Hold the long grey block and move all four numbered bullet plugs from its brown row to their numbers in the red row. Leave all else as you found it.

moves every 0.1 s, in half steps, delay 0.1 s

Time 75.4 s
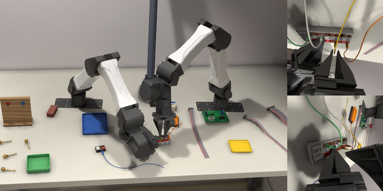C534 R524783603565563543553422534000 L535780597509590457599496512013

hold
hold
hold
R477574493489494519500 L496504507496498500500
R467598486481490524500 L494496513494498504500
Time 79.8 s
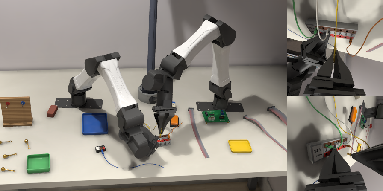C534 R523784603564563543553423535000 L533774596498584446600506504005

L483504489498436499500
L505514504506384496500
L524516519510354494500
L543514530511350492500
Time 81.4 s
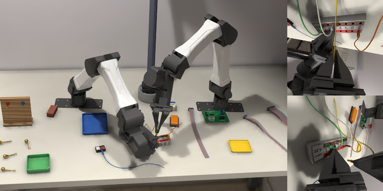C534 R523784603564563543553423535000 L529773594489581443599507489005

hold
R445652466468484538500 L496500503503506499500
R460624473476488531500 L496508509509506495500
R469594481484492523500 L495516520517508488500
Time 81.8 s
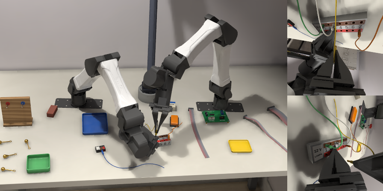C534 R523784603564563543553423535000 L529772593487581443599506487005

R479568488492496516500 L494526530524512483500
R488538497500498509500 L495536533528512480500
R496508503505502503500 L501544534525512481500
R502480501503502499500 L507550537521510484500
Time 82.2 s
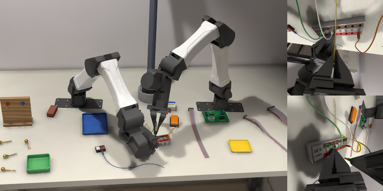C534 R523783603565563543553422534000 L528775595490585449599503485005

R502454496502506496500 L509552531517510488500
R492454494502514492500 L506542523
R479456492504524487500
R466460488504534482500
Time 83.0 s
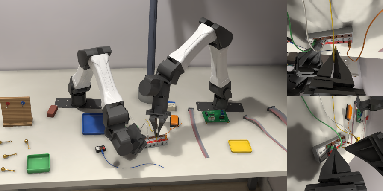C534 R515780603575556534553417518000 L529780599493589455598499483005

R471480477499534479500
R482478478497528483500
R492476480496520485500 L498518508
R499476484
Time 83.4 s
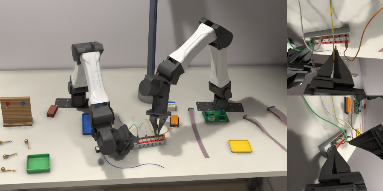C534 R510780601582552523552415508000 L530780599493589455598499483005

R503476488495508488500
hold
hold
hold
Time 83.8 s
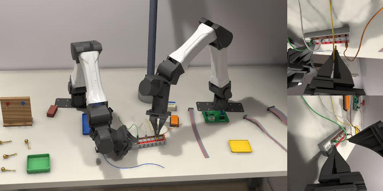C534 R510780600584550519550414507000 L530780599493589455598499483005

R491482496491504491500 L487508505501500498500
R482486496487504491500 L475502501499498497500
R477500498488506492500 L466500501
R478514496492504494500 L462498499
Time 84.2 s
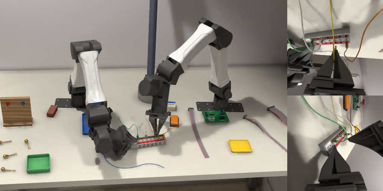C534 R509780600585550518550413507000 L529780599494589456598498482005

R483522494493502496500 L470496498
R487526494491500500500
R487534496490498506500
R483544498490498511500
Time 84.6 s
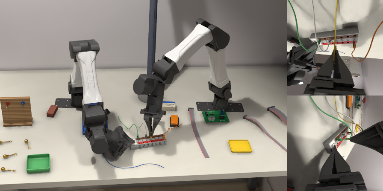C534 R506782599585550515549413508000 L524779599492589455598499482005

R483546498491500513500 L499504502500496496500
hold
hold
R483544498493500514500 L503508504503498495500
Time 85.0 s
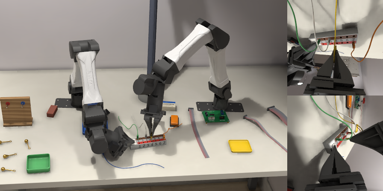C534 R506782599586550515549413509000 L525780599493589455599499483005

L509512504505500494500
R483544498 L511516505
L511520505505500494500
L510522507506500492500
L509526509
L509528509507500490500
L512528508
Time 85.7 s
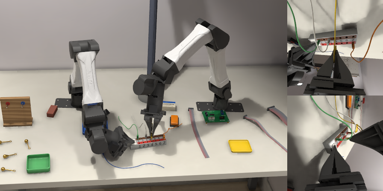C534 R506783599586549515549413509000 L525780599494589455599498483005

L512528508507500490500
L512528508
L511526510
hold
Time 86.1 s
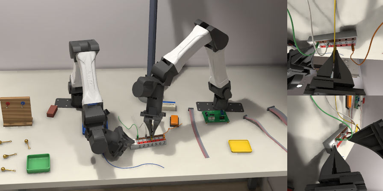C534 R506782599586549515548413509000 L525782599496590456598497483005

L511524510508500493500
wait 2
L514536516506490492500
L520548523507476490500
L525558530511454483500
L533568541514428476500
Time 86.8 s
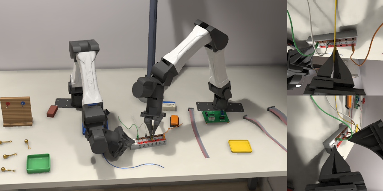C534 R506783599586549515548413509000 L525782599496590456599497486005

L539584552520406468500
L544598564527400462500
L557600570535446470500
L569600578543510481500
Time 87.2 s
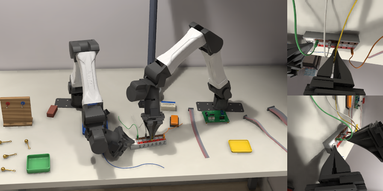C534 R506783599586549515548413509000 L526783600515589457598492519005

L578602583549568486500
L579602590554600486500
L566596584552566476500
L559596580545510462500
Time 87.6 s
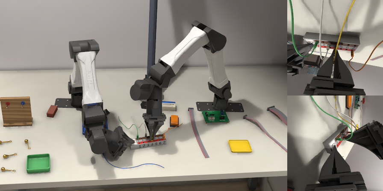C534 R506783599586549515548413509000 L527785600504589455600498505005

L550594576539454457500
R483544498 L544592570534418459500
L546594569529416463500
L545590567
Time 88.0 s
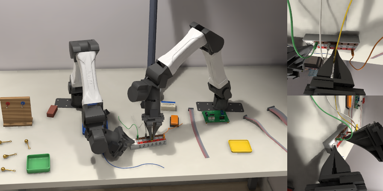C534 R506783599586549515548413509000 L526784600512590457599492512005

L535570546518454482500
L521546526509472491500
L509524509502482496500
L503504495496488500500
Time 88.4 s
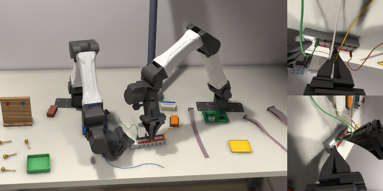C534 R506783599586549515548413509000 L526784600521589459594493533005

L497492488492490503500
L495484484489492504500
L493482483488494503500
hold
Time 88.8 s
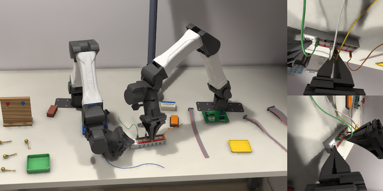C534 R506783599586549515548413509000 L526783599521588458593495535005

hold
L496492489494496499510
R484544497 L500502496496498498507
L499504497499498497500
L498500499
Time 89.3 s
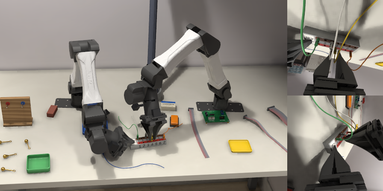C534 R506783599586549515548413509000 L526783599521588458593495536012

L496478498496498503500
L495450497495498506500
L494420499
L492398498496496507500
L487404498509486513500
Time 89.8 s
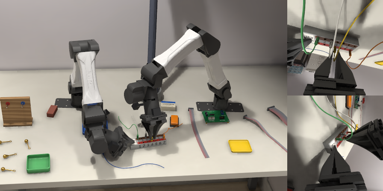C534 R506783599586549515548413509000 L526781599522588458593494536012

L484426501525472517500
L483458507542458523500
L483486512556448527500
L481514515564442529500
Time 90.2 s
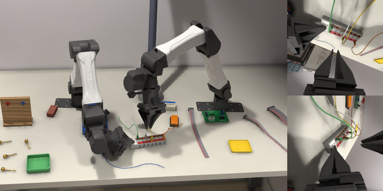C534 R506783599586549515548413509000 L522768596516592463590502544012

L477526524568440529500
L470524530564444529500
L462522528555450529500
L461534530540464524500
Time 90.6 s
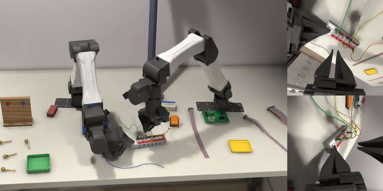C534 R506783599586549515548413509000 L520771596509599491577499564012

L463548531527476518500
L469552527
L479556521
L484544510
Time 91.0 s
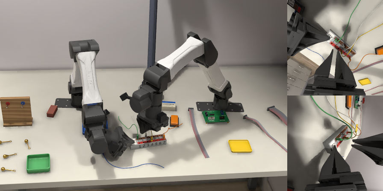C534 R506783599586549515548413509000 L517775600502600504570495572012

hold
L484520501503498504500
hold
hold
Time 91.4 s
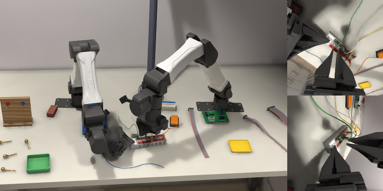C534 R506783599586549515548413509000 L516777600501600505569496572012

hold
R475566497490498524500 L485516508
R465590494486498533500 L478518514505498498500
R454612493482496542500 L472532522
R444632492479496552500 L468548529508500497500
R432650493475494561500 L470552525
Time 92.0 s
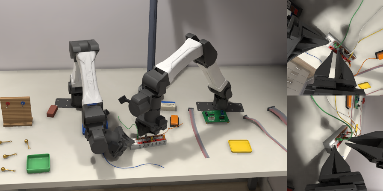C534 R506783599586550515549413510000 L515779602501600506569495572012

R422664491473494569500 L474550516504498500500
R419666492472494571500 L484544510
R419666492
hold
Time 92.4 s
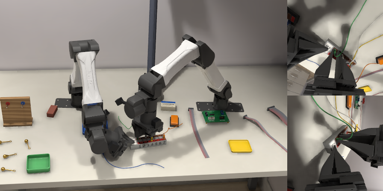C534 R506784599585550515549414510000 L512782604501600507569494572012

hold
hold
L494524508505498498488
L496524509
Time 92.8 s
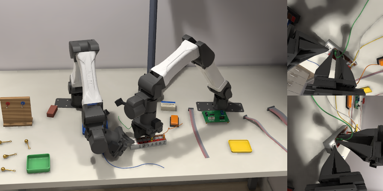C534 R506784599585550514549414511000 L512783603501600506569495572012

hold
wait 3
L480470510499534515500
L467422513496570527500
L469412514496602531500
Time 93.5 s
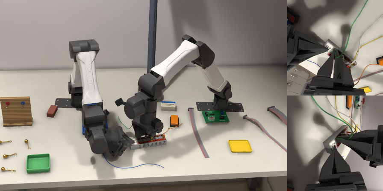C534 R506784599585550514549414511000 L512782604501600506570495571005

L474412516497624530500
L480416519498634528500
L482418518496626527500
L480412508493564528500
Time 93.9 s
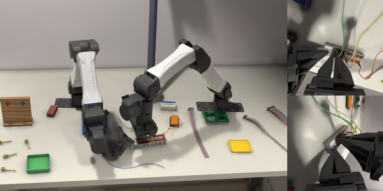C534 R506784599585550514549414511000 L512781604501600507595496532005

L476404499492492530500
L470402492493428528500
L465402485493386528500
L458400486491360527500
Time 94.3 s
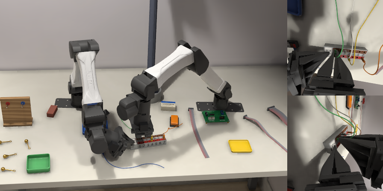C534 R506784599585550514549414511000 L512781603501600507597497525005

L453400486491362527500
L459406489492422525500
L466418492495496524500
L474448503497564519500
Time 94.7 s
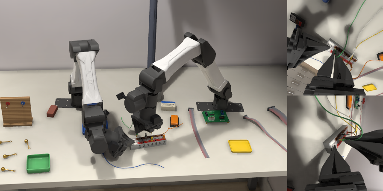C534 R506784599585550514549414511000 L510774603495600503573502569005

L487486518502612510500
R419664492475494570500 L505510531503640499500
L522524533504640493500
L524522528504578491500
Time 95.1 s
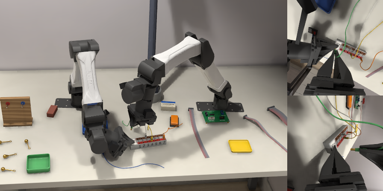C534 R506784599585550514549414511000 L506769601488599501592511537005

L521512512504502495500
L514504498505434498500
L507502490505388498500
L493486483502362501500
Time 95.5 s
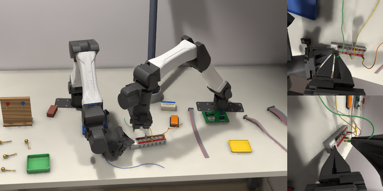C534 R506784599585550514549414511000 L510773605494600506597505525005

L480472472495362506500
L479476470493420505500
L487490476496494505500
L494500490498562504500
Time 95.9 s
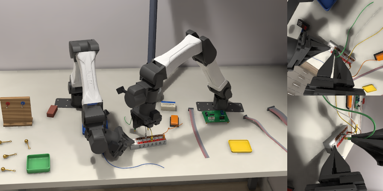C534 R506784599585550514549414511000 L509772604493600505573502568005

L496502503497610505500
L507510512499638502500
L521512521501640498500
L525504517501584498500
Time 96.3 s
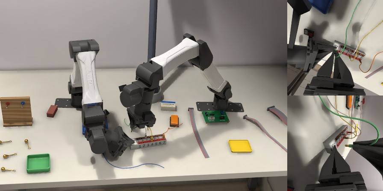C534 R506784599585550514549414511000 L507771602491600503593507537005

L520492510502514501500
L513488504504452502500
L506486496504410502500
L495476488500386504500
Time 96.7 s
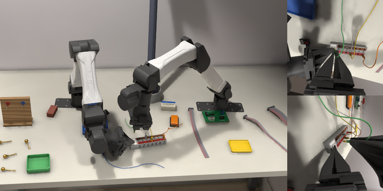C534 R506784599585550514549414511000 L510774604494600506598504522005

L486468473495378506500
L482468469492398507500
L484476470492426507500
hold
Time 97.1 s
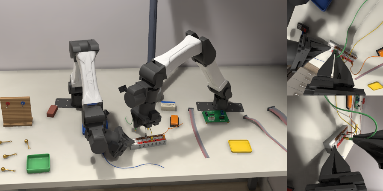C534 R506784599585550514549414511000 L510772604493600504578503562005

hold
hold
hold
hold
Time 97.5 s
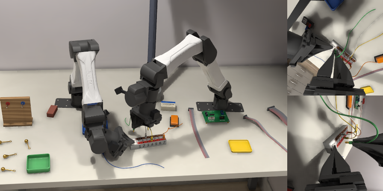C534 R506784599585550514549414511000 L508772603491600503570504572005

hold
R432644493479496561500 L503478490497494501500
R443624494483498552500 L509470491498496499500
R455604496486498542500 L534458494498498495500
R466584497490500533500 L564446496500500491500
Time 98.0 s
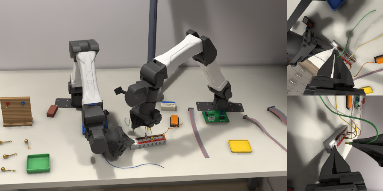C534 R506784599585550514549413511000 L508772602491600503569504572005

R477564498495500524500 L602450496502498487500
R486548497497500516500 L629456496501498485500
R487546498 L630478494
R487546498497502516500 L611512496499500488500
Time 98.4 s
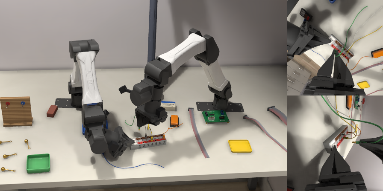C534 R506783599586549515548413511000 L516768601495600504568501574005

L574554499501504489500
L537586498503506490500
L511584492500506496500
L499566488
